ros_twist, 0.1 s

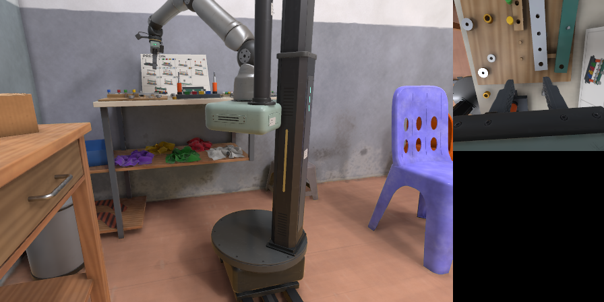R 688 -117 969, 7 8 -99, 73 -69 -1, 45. Base. Camera -402 906 876, 51 -82 -26, -85 -52 -1

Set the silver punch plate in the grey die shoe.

twist: {linear: {x: 0.200, y: 0.123, z: -0.022}, angular: {x: 0.00, y: 0.00, z: 0.00}}
gripper: {position: 0.045}
cmd_vel: {linear: {x: 0.000, y: 0.000}, angular: {z: 0.00}}
